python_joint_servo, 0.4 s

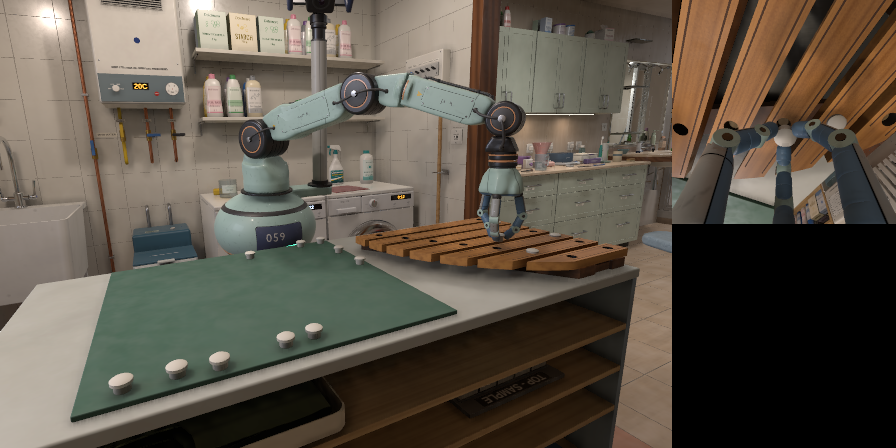R joints -32 65 41 -3 71 32, 590 365 75, 0 0 -100, 100 0 0, 20, tips 0 -16 146, 15 10 146, -17 10 146. Torso joints 317. Base. Camera 1199 -333 294, -88 42 -21, 43 90 -3
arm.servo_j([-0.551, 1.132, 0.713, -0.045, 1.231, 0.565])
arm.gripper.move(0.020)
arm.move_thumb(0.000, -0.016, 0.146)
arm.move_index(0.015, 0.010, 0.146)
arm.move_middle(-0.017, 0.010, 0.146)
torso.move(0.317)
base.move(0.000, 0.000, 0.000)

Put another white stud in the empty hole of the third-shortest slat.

arm.servo_j([-0.549, 1.136, 0.725, -0.043, 1.213, 0.563])
arm.gripper.move(0.005)
arm.move_thumb(0.000, -0.002, 0.138)
arm.move_index(-0.003, 0.000, 0.136)
arm.move_middle(0.001, -0.001, 0.135)
